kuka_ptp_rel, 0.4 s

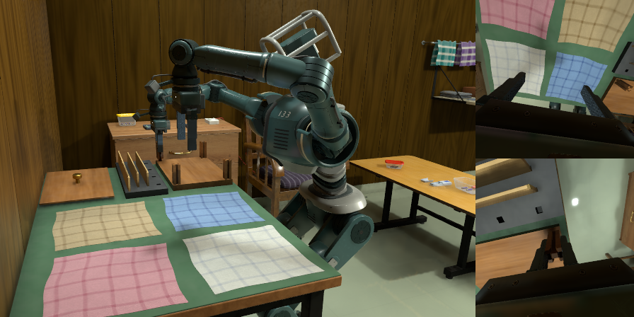R joints 119 64 -117 95 -78 89 -154, 460 -377 75, -1 0 -100, 3 -100 0, 23. L joints 137 38 -120 80 -56 98 -145, 483 251 246, 0 0 -100, 0 -100 0, 110. Torso joints 246. Base. Camera 684 1186 458, -33 -91 -26, -94 33 2

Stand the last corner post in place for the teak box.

R: PTP_REL {A1 -1.07, A2 0.11, A3 -0.20, A4 0.35, A5 -0.59, A6 -1.19, A7 0.22}
R: GRIP(0.5)
